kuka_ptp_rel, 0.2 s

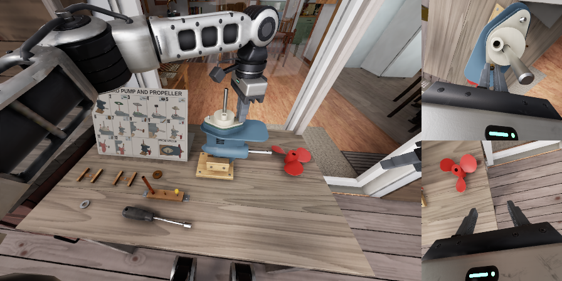R joints 135 103 -120 121 -98 88 19, 358 -439 232, 34 0 -94, 0 -100 0, 66. L joints 102 0 -91 66 102 -93 -8, 476 -52 266, 0 0 -100, 96 28 0, 9. Torso joints 375. Base. Head 5 45. Camera 121 7 511, 71 6 -71, 9 -100 0

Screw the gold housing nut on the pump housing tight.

R: PTP_REL {A1 0.07, A2 -0.10, A3 0.09, A4 -0.07, A5 0.12, A6 0.14, A7 0.01}
L: PTP_REL {A1 -0.11, A2 -0.17, A3 0.38, A4 -0.08, A5 -0.12, A6 -0.54, A7 -24.61}
L: GRIP(0.1)
SET_torso({t1 -1.1})
